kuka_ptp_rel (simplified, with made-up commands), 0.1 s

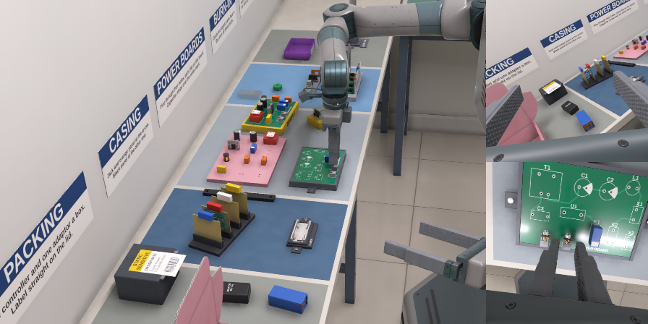R joints 82 25 -91 116 -99 89 101, 502 -54 819, 1 0 -100, -18 -98 0, 22. L joints -10 39 72 106 116 -90 120, 381 593 1038, 82 -57 -7, -57 -77 -28, 128. Torso joints 630. Base. Camera 549 1652 1871, 11 -84 -53, -99 -8 -7

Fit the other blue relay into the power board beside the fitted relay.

R: PTP_REL {A1 1.80, A2 0.76, A3 0.01, A4 -0.16, A5 -0.58, A6 0.11, A7 -0.93}
